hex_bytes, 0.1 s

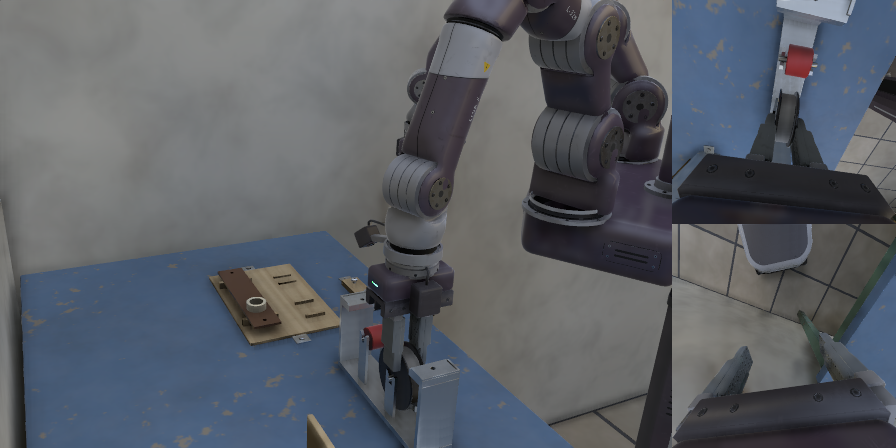R 179 444 1309, 0 100 0, -56 0 -83, 94. L 99 458 718, 0 100 -1, 91 1 41, 26. Base. Camera 550, 1 37 93, 100 -3 0

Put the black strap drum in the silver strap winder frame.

80080080080080080000080680381A800800800D57800800800
